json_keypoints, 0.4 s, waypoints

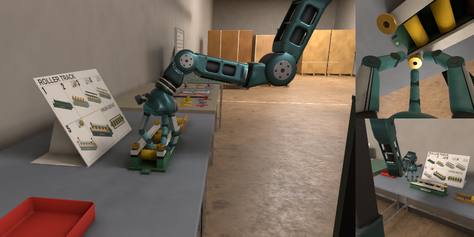R 518 134 80, 0 0 -100, -87 -50 0, 37, tips 0 -27 152, 23 13 152, -24 14 152. Base. Camera 328 916 349, 17 -96 -23, -98 -18 0
{"arm": {"points": [517.2, 133.9, 199.9, 542.4, 148.5, 80.1, 492.7, 120.1, 79.8], "thumb": [0.0, -27.1, 152.1], "index": [22.9, 13.2, 152.4], "middle": [-23.6, 13.6, 152.5]}, "base": [0.0, 0.0, 0.000]}

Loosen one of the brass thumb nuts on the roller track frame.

{"arm": {"points": [516.9, 134.1, 199.7, 538.2, 146.2, 79.7, 496.5, 122.1, 79.6], "thumb": [0.0, -23.1, 152.1], "index": [18.9, 11.2, 152.4], "middle": [-19.6, 10.6, 152.5]}, "base": [-0.1, 0.0, 0.000]}
